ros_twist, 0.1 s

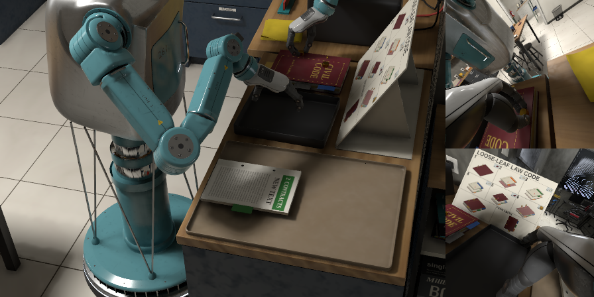R 443 -20 104, 1 33 -94, 100 -4 0, 96, tips 15 -12 123, 21 106 124, 4 106 125. L 431 330 46, 0 -1 -100, 81 59 -1, 14, tips 15 -33 124, 24 -61 124, 6 -62 124. Base. Camera 806 -1446 1143, -27 73 -63, 95 30 -5

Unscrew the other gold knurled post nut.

right_twist: {linear: {x: 0.000, y: 0.000, z: 0.000}, angular: {x: 0.00, y: 0.00, z: 0.00}}
right_gripper: {position: 0.096}
right_thumb: {thumb_x: 0.000, thumb_y: 0.000, thumb_z: 0.000}
right_index: {index_x: 0.000, index_y: 0.000, index_z: 0.000}
right_middle: {middle_x: 0.000, middle_y: 0.000, middle_z: 0.000}
left_twist: {linear: {x: 0.003, y: 0.001, z: 0.001}, angular: {x: -0.03, y: -0.02, z: -2.05}}
left_gripper: {position: 0.012}
left_thumb: {thumb_x: 0.002, thumb_y: 0.012, thumb_z: 0.007}
left_index: {index_x: 0.000, index_y: 0.000, index_z: 0.000}
left_middle: {middle_x: 0.000, middle_y: 0.000, middle_z: 0.000}
cmd_vel: {linear: {x: 0.000, y: 0.000}, angular: {z: 0.00}}
